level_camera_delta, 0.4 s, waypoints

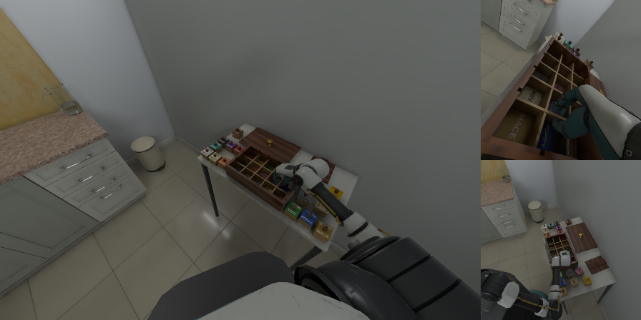R 192 649 449, -1 100 5, -66 -5 75, 10, tips 15 34 124, 29 58 125, 9 59 125, -10 40 63, -20 36 58. Base. Camera 699, 0 74 68, 100 0 0

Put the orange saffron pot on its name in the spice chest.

R499495500500500500513t500494500i496508500m498506501r500500503l500501500 B499499500
